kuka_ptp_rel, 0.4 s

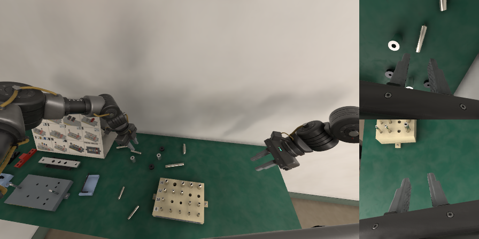R joints 101 80 -120 127 -48 15 -133, 350 -330 210, 0 58 -82, 100 0 0, 30. L joints 89 24 -125 81 -49 12 -140, 559 209 81, -6 -16 -98, 94 -34 0, 32. Torso joints 851. Base. Camera 130 -6 727, 68 -5 -73, -8 -100 0

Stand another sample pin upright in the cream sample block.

R: PTP_REL {A1 -0.02, A2 -0.15, A3 0.01, A4 -0.10, A5 0.04, A6 0.03, A7 0.07}
L: PTP_REL {A1 -3.75, A2 -1.60, A3 -0.67, A4 -3.49, A5 2.22, A6 -0.85, A7 -1.21}
L: GRIP(23.6)
